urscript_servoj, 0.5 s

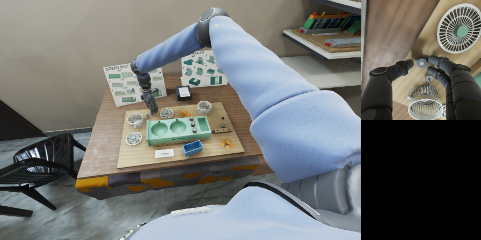R joints 97 11 -127 74 -57 15 -44, 889 -38 850, 0 0 -100, -94 -34 0, 34, tips 0 -29 176, 15 27 178, -15 27 178. Torso joints 780. Base. Head -18 50. Camera 133 -27 1591, 61 -19 -77, -30 -95 0
servoj([1.6856, 0.1853, -2.2235, 1.2959, -0.9872, 0.2643, -0.7617])
rq_move(199)
set_thumb([0.000, -0.029, 0.176])
set_index([0.015, 0.027, 0.178])
set_middle([-0.015, 0.027, 0.178])
set_torso([0.780])
set_base([0.000, 0.000, 0.0000])
set_head([-0.3068, 0.8674])

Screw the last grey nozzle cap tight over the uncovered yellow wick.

servoj([1.6560, 0.1898, -2.1995, 1.2792, -1.0018, 0.2379, -0.7804])
rq_move(202)
set_thumb([0.000, -0.027, 0.176])
set_index([0.015, 0.025, 0.178])
set_middle([-0.015, 0.025, 0.178])
set_torso([0.782])
set_head([-0.3090, 0.8674])
